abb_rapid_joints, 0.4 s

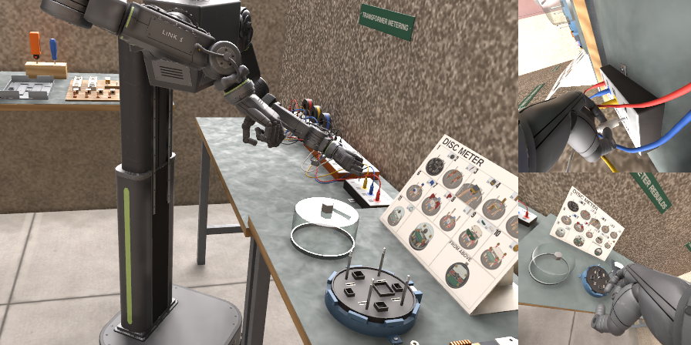R joints 21 112 -32 135 74 -37 39, 396 -342 352, 0 0 -100, 98 17 0, 12, tips 14 22 91, 14 57 92, 5 37 62, -8 34 55, -18 33 50. L joints -1 35 -21 84 -35 -4 0, 541 320 71, 78 44 -45, -51 86 -5, 2, tips 15 -28 90, 15 -47 92, 6 -38 52, -9 -36 47, -19 -35 42. Torso joints 865. Base. Camera 717 -1281 731, -30 87 -40, 93 36 8
T_ROB_R: MoveAbsJ [21.1,111.9,-31.8,135.5,74.1,-37.0,39.3], vmax, fine, tool0;
T_ROB_R: g_MoveTo 12.0;
T_ROB_R: Set_thumb [14.3,22.1,90.7];
T_ROB_R: Set_index [14.3,56.7,91.8];
T_ROB_R: Set_middle [5.4,36.7,62.2];
T_ROB_R: Set_ring [-8.0,33.5,55.4];
T_ROB_R: Set_little [-17.9,32.6,50.0];
T_ROB_L: MoveAbsJ [-1.2,35.4,-20.8,84.4,-35.3,-4.0,-0.1], vmax, fine, tool0;
T_ROB_L: g_MoveTo 2.0;
T_ROB_L: Set_thumb [15.0,-28.1,90.3];
T_ROB_L: Set_index [15.3,-47.0,92.3];
T_ROB_L: Set_middle [5.5,-38.3,52.3];
T_ROB_L: Set_ring [-9.0,-36.4,46.6];
T_ROB_L: Set_little [-18.5,-35.3,42.3];
Set_torso [865.0];
Set_base [0.0,0.0,0.0];

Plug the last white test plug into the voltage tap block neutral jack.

T_ROB_R: g_MoveTo 11.8;
T_ROB_R: Set_thumb [14.3,21.4,90.6];
T_ROB_R: Set_index [14.9,56.7,91.7];
T_ROB_R: Set_middle [5.4,36.8,62.3];
T_ROB_R: Set_little [-17.8,32.6,50.1];
T_ROB_L: MoveAbsJ [-1.2,34.0,-19.9,82.9,-36.1,-2.7,-0.6], vmax, fine, tool0;
T_ROB_L: g_MoveTo 0.3;
T_ROB_L: Set_thumb [16.1,-35.8,86.7];
T_ROB_L: Set_index [17.5,-38.8,87.6];
T_ROB_L: Set_middle [5.5,-38.4,52.2];
T_ROB_L: Set_ring [-9.1,-36.6,46.3];
T_ROB_L: Set_little [-18.2,-35.3,42.3];
